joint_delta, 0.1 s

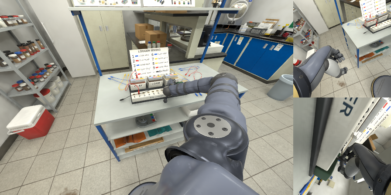R joints 66 84 -101 89 2 -71 37, 409 -751 80, -31 -92 -24, 95 -30 -8, 0, tips 18 35 106, 19 55 107, 7 45 63, -10 43 56, -22 42 51. L joints 80 60 -53 107 99 -77 23, 501 201 302, -17 -30 -94, -87 50 0, 26, tips 15 -26 124, 21 -67 125, 4 -67 125, -12 -68 122, -28 -70 109. Torso joints 712. Base. Head -46 42. Camera 108 -60 570, 52 -53 -67, -72 -70 0

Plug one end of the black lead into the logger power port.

R496497498497499501505500t503517492i504483487m500500501r500500500l501499500 L501499500500499500501500t500499500i500500501m500500500r500500500l500500500 B500500500
